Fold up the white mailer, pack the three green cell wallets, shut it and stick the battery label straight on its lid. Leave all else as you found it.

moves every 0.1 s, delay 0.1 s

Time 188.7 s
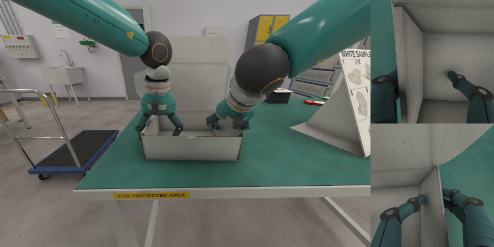C525 R531552340502575566600500497024t500480644i512521645m488521645e588463286 L481556335495599510600505498061t500539645i512462647m488462647e430467290 E500526

R498503501500500500500t500508498i500490498m500489498
R497503501t500509498i500490498
Rt500510497m500489497
Ri500490497 Lt500499502
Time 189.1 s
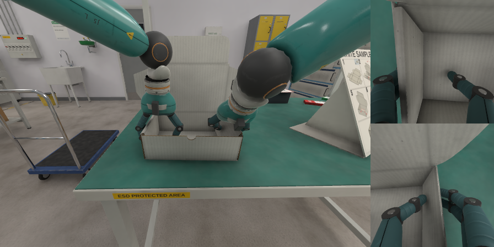C525 R532552340503574567600499497021t500481644i512519645m488520646e588463286 L481556335495599510600505498060t500539645i512462647m488462647e430467290 E500526

Li500501499
Rt500512495i500487496m500486496
R499502501t500513495i500486496
R501502501t500515494i500485495m500484495 Lt500500501
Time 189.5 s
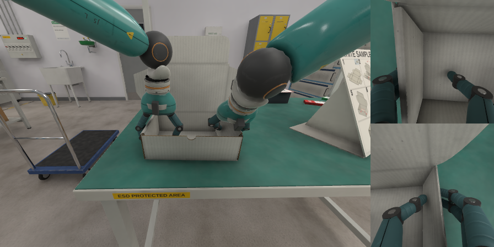C525 R532552340503574567600499497020t500482644i512519645m488519646e588463286 L481556335495599510600505498060t500539646i512462647m488462647e430467290 E500526

R501501501t500516494i500485495m500484495
R501501501t500518493i500485495
R501501501t500519492m500485495e500497500 Li500502500
R501501501t500520491i500485494m500484494
